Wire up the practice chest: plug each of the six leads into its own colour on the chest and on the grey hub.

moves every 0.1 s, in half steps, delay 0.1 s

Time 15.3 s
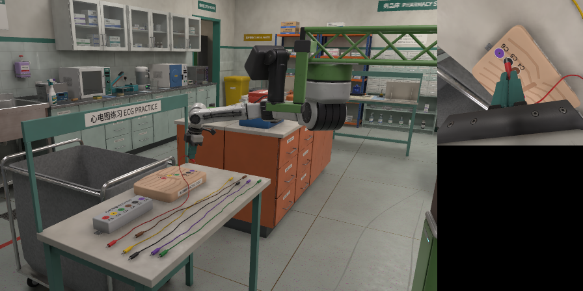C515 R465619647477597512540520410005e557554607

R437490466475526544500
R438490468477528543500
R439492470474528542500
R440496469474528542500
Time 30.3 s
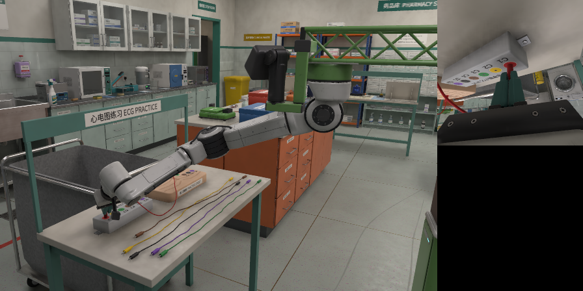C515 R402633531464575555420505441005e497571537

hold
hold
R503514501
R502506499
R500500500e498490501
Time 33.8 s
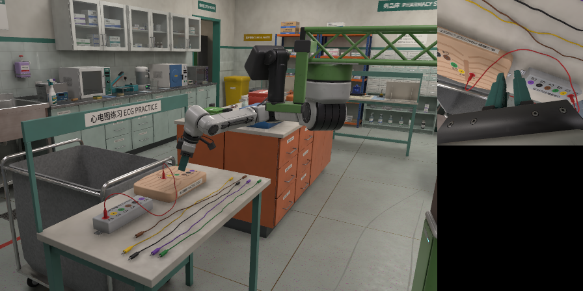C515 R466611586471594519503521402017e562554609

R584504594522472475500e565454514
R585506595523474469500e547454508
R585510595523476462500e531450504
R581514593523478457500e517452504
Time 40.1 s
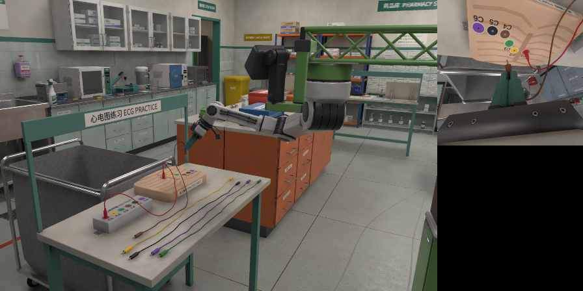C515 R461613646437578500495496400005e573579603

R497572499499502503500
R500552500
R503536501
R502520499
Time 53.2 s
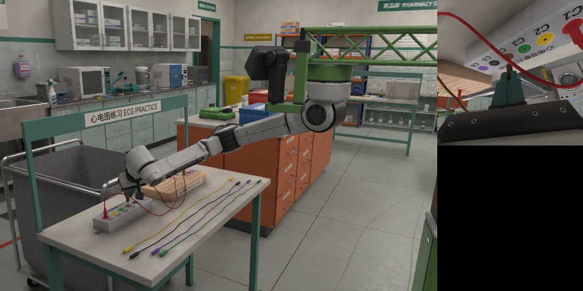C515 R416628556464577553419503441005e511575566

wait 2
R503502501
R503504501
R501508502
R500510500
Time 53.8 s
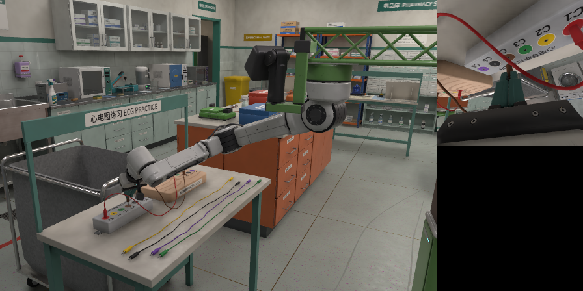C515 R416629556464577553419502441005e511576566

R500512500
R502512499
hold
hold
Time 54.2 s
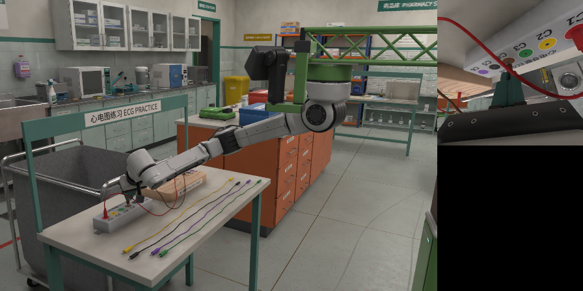C515 R416631556463576553419502441004e511577566

R500502500
hold
hold
R503508501
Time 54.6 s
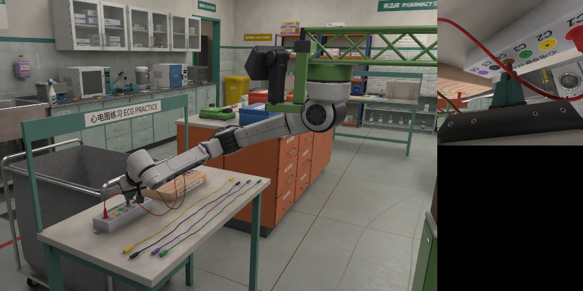C515 R416631556464576553419502441004e511577566

R503514501
R504516502
R504518502
R506524501
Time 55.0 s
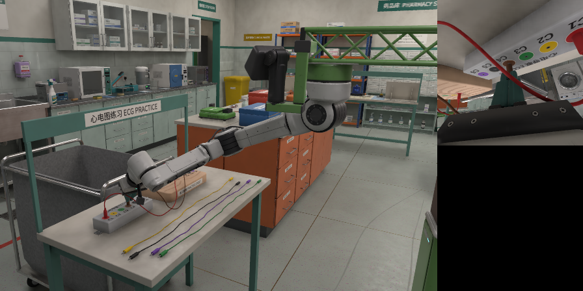C515 R416633556463576553419502441004e512578565

R506524501
R506522501
hold
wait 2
R504514502
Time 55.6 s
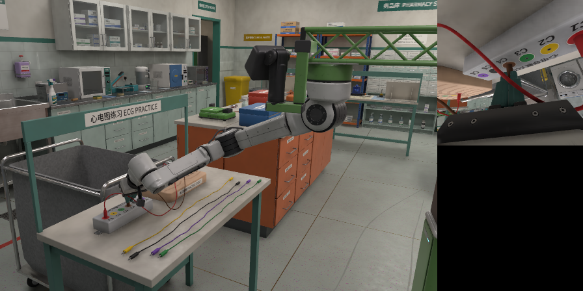C515 R416634556462575554419502441005e512579565

R503504501
R501500502
R500496500e498490501
Re498490501
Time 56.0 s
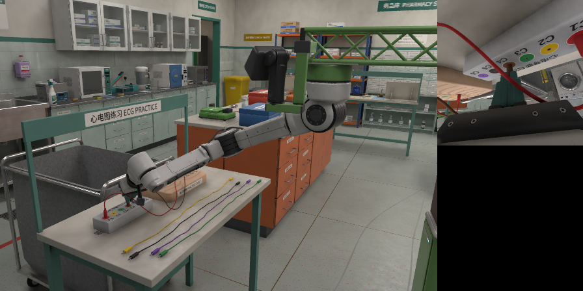C515 R416633556463576553419502441004e512579565

hold
R500496500500500500500
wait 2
R500496500500500500510
R500496500501500502509
hold
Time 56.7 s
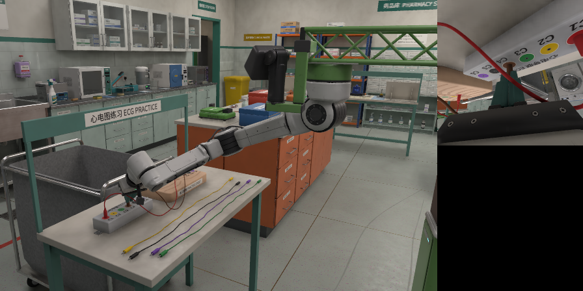C515 R416633556464577553419502441005e512577565

hold
R500496500500500500500
hold
R504488495
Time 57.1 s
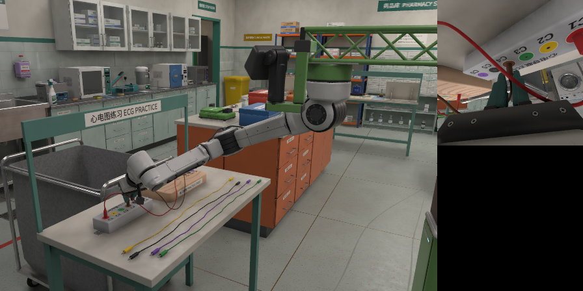C515 R416633556464577553419502441014e512577565

R512464485
R521436477500492493500e498472520
R531416471499482479500e496450528
R546412488495470470500
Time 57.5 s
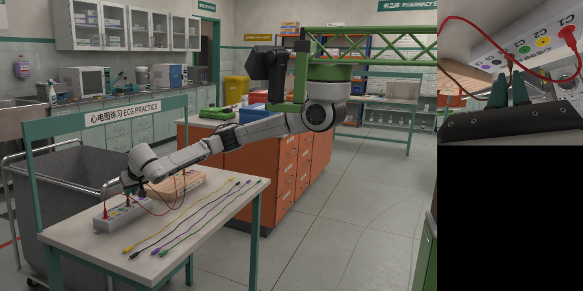C515 R420621552465579550423507436014e511572569

R567424517491462466500
R580452554488458465500
R585480576487454468500e585474595
R585498588489452474503e600482593
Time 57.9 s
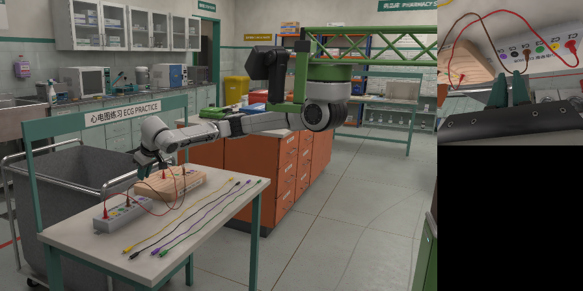C515 R433610558471588537444516419014e519566581

R584502594490452480500e609488585
R584506594493452485504e615492575
R584504594499452491500e618486565
R584504594505452492505
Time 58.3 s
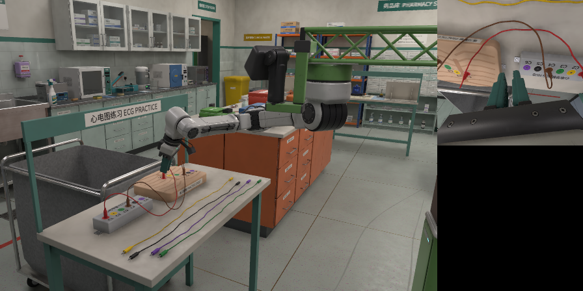C515 R450611577472593522478516404017e541563599

R584504594511454491500
R584510594515456486500
R585510595521456480500e584462525
R584514594524460474500e564452519
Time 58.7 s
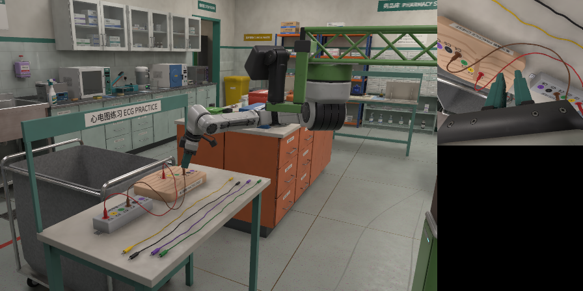C515 R468612597473594521512525404019e564559608

R581514589527464467500e543450513
R574518581528468461500e521452508
R569518577526472458500e500456504
R563518571525476454500e487462501
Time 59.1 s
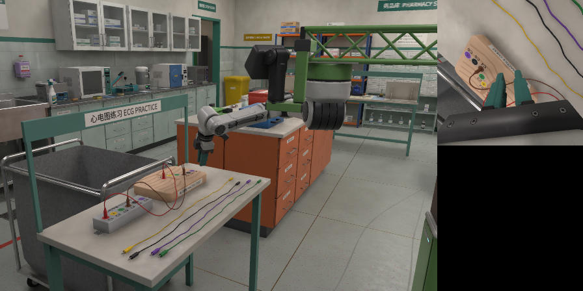C515 R486616618492593535547535419019e574547612

R561518568524478452500e474466500
R560522566524480452500e470470497
R560524566522482451500
R557528566519480451500
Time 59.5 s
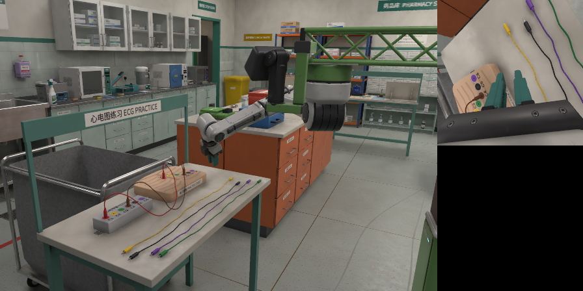C515 R499621632517584551569527433019e569541611

R556540564519480451500
R550552561516478454500
R539568551513476457500
R529568539508480467500e476558491
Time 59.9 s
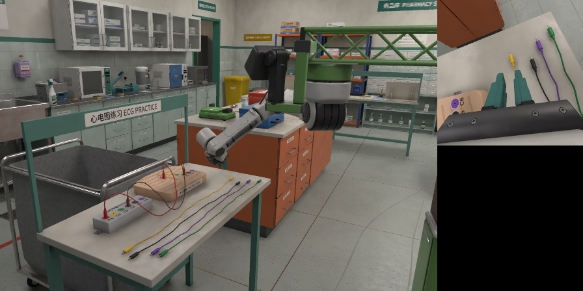C515 R510632645534569564585507447019e562546610

R515558524504486481500e493556493
R507538512e500538496
R502516503501498497500
hold
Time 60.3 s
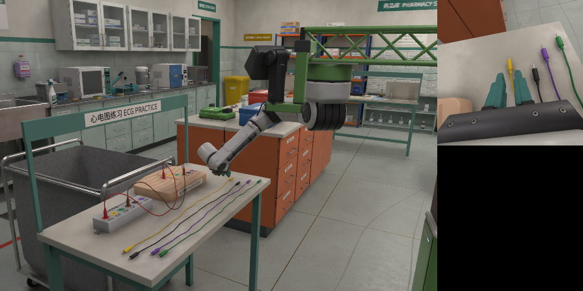C515 R512641648536564567588499453019e561554609

hold
R508514516501500502500e512522500
R515528531e527544498
R518536533e530554495
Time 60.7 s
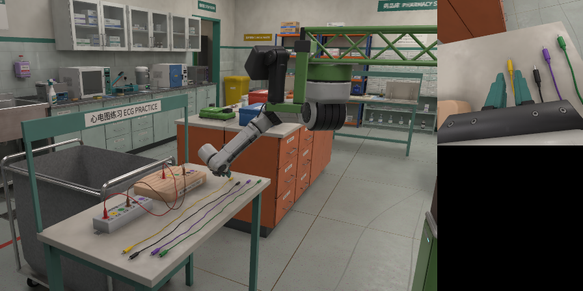C515 R513643651536564568588500453019e563558608

R515532528501500502500e525548494
R510526520e513534494
R505518511
R502510503
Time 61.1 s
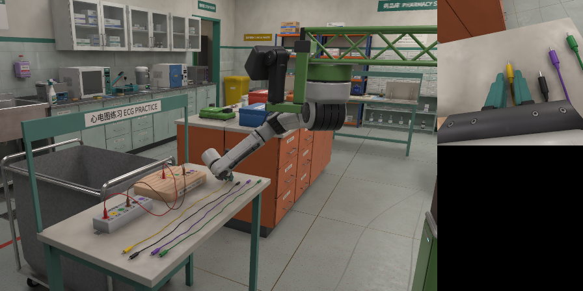C515 R515649656536564568588500453019e566566607

hold
R502502499498500501481
hold
R500502500500500500500
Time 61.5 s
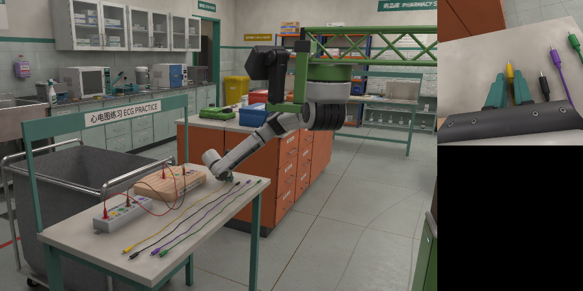C515 R516649656536565568588501453019e566566607

hold
hold
R499502503
hold
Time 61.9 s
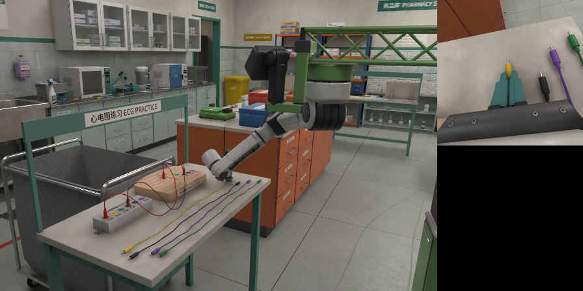C515 R516649656536564568588500453005e566566607

hold
hold
hold
R496478493
R490450487498502504500
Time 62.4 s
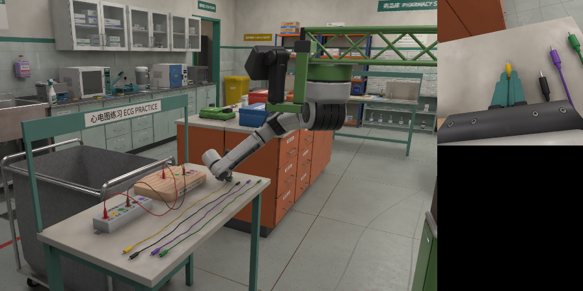C515 R516649656536564568588500453005e567565607

R477422486491510515500
R465410486483518529500
R454402486478524537500e522450512
R448404485478526540500e515454509
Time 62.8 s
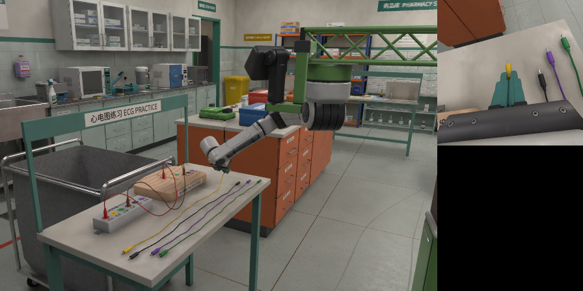C515 R511636653533572561584507447005e570559610

R439410486476526541500e506464506
R433418487475526544500e498478504
R426432487475528544500e488488500
R422444485474526542500e480496498
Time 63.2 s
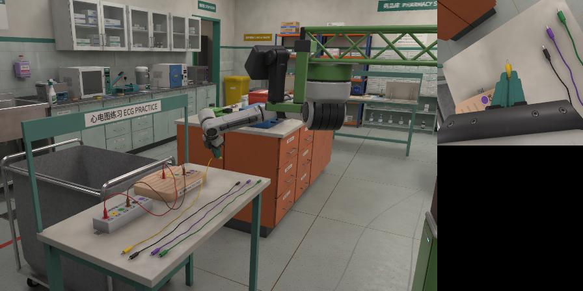C515 R499616650518589542569520430005e572551611

R416458486474526542500e478504495
R415470489477526543500e475512494
R415480489477526543500e477520493
R415484489477526543500e480526491
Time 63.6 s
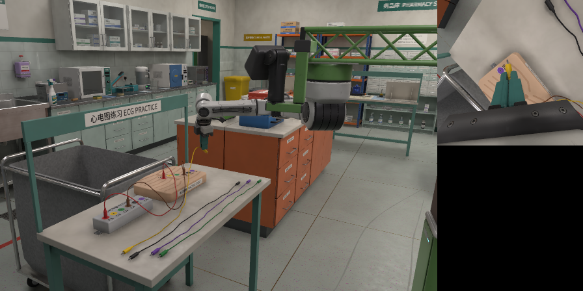C515 R481607647496597524546523414005e567551610

R415490489475526544500e480528491
R417492488475526544500
R420494489477528543500
R420496489477528543500
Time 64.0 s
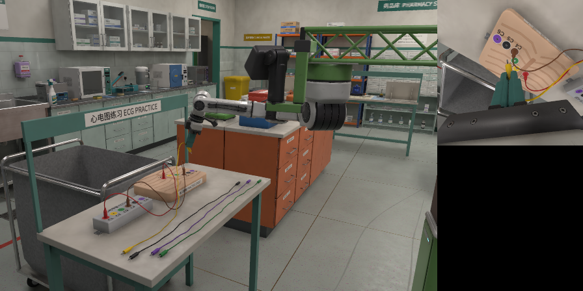C515 R464605645469595510522517404005e562557608

R423504489477526543500
R427518489477524543500
R448554492483520534500e496564479
R474586495489512521500e502562477
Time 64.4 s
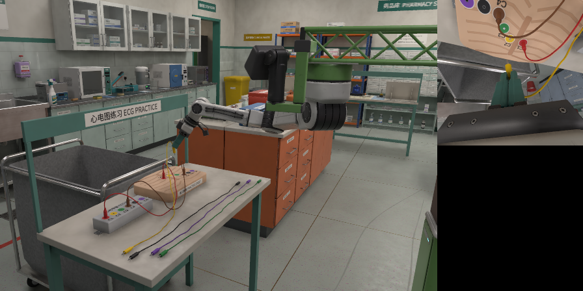C515 R447606643443582503500503400005e558567605

R492590498496506509500
R496574498
R499554498
R500538500
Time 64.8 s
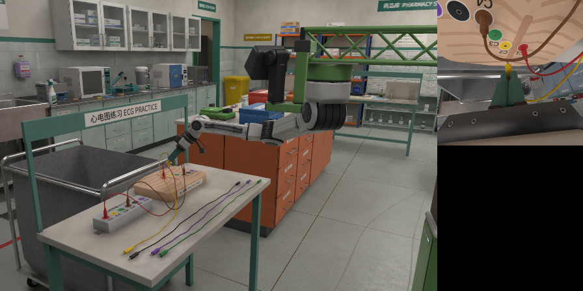C515 R443623642435576503493498400005e558578601

R503520501
hold
hold
hold
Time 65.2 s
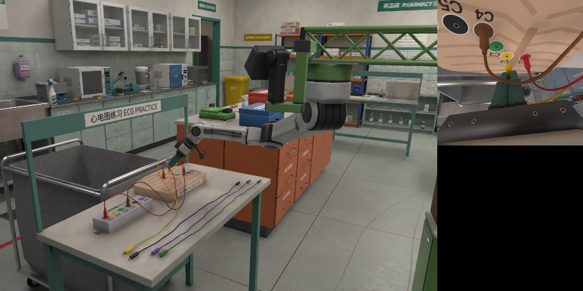C515 R444628642436576503494499400005e557580599

hold
hold
hold
hold
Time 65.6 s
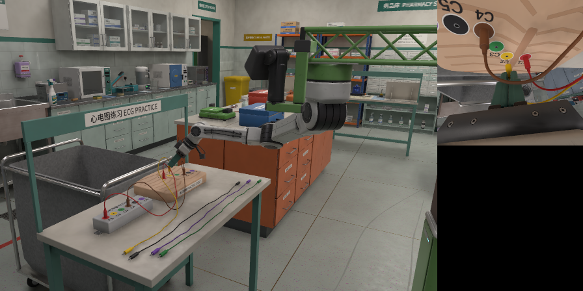C515 R444628642436576503494499400005e557580599

hold
hold
R498504501497500499500
R498510501496500500500
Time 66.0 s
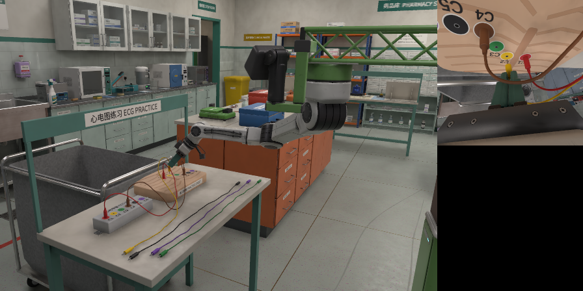C515 R444628642436576503494499400005e557580599

R499512498496500500500
R500510500
R500510500
R500512500
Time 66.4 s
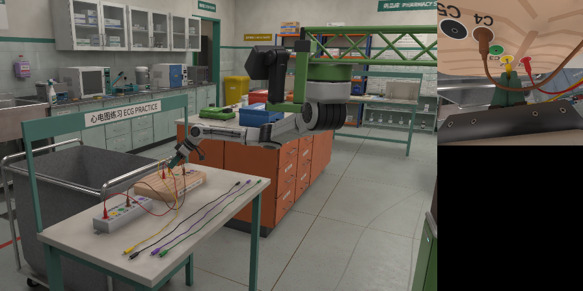C515 R443630643436577501494496400005e555580598

R501514497
R501518497
R502522496
R504522495
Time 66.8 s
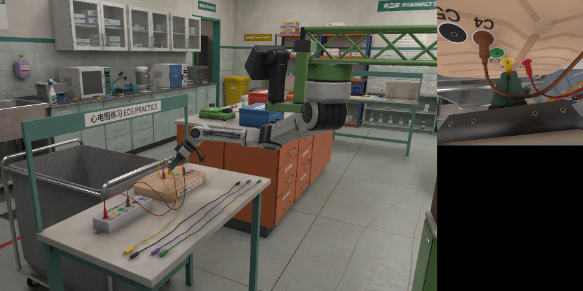C515 R443632642435576501494496400005e555582598

R504528495
R504532495
R503532493
hold
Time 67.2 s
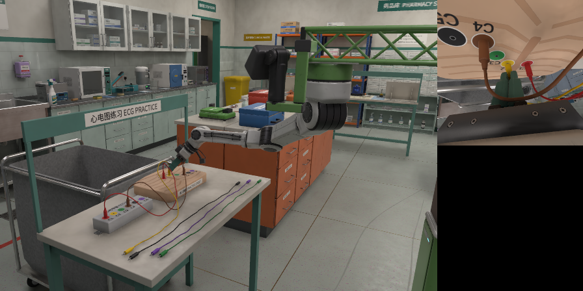C515 R443634642434575502494497400005e556583597

hold
hold
R501514497
R501506497e492486505
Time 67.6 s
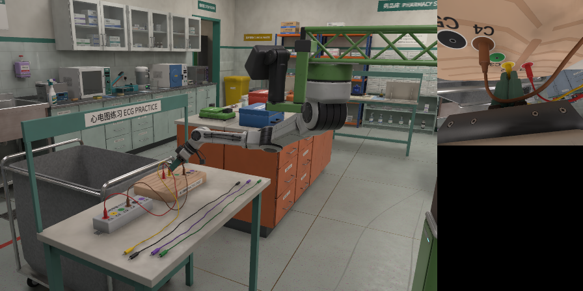C515 R443634642434575502493497400005e556583597

R500500500
R500498500
R498496501
hold
